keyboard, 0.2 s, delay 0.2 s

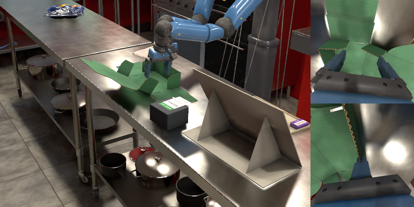R 63 767 1943, 5 97 -25, 87 7 48, 3. L 6 726 1779, -13 98 17, -89 -4 -46, 94. Base. Camera 1801, 0 44 90, 100 0 0

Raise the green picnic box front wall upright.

R> x3 L> d7 f7 w4 x36
